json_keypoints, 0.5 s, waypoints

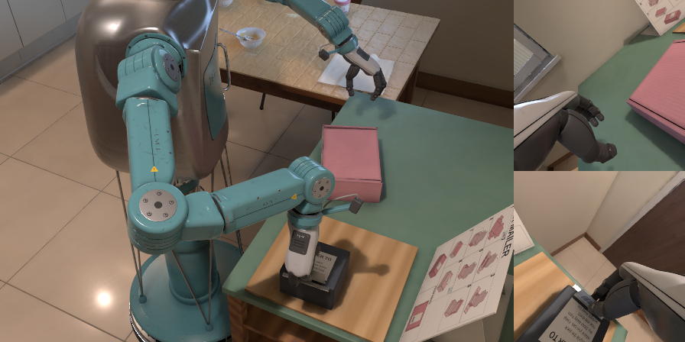R 366 -422 912, 12 32 -94, -32 -88 -34, 0, tips 15 38 125, 21 52 126, 4 52 126. L 511 207 927, 0 0 -100, -98 22 0, 46, tips 15 -17 124, 22 -77 125, 4 -77 125. Base. Camera 345 -1098 1780, -8 74 -66, 100 9 -2
{"right": {"points": [352.1, -460.2, 1024.9, 369.2, -413.0, 915.5, 362.8, -430.7, 908.7], "thumb": [15.3, 37.9, 125.0], "index": [21.0, 52.0, 125.9], "middle": [3.9, 52.0, 125.6]}, "left": {"points": [510.9, 207.0, 1046.8, 478.8, 214.4, 926.8, 542.7, 199.9, 926.7], "thumb": [15.2, -16.5, 124.5], "index": [21.5, -77.3, 125.2], "middle": [3.9, -76.8, 125.0]}, "base": [0.0, 0.0, 0.000]}

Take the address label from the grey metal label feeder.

{"right": {"points": [355.3, -450.9, 1059.9, 372.7, -402.8, 950.8, 366.3, -420.5, 943.9], "thumb": [16.4, 54.9, 118.6], "index": [20.1, 41.6, 121.7], "middle": [4.3, 48.0, 123.3]}, "left": {"points": [511.0, 207.0, 1046.7, 478.6, 214.5, 926.8, 543.1, 199.8, 926.7], "thumb": [15.3, -16.4, 124.5], "index": [21.5, -77.1, 125.2], "middle": [3.9, -76.9, 125.0]}, "base": [-0.1, 0.0, 0.000]}
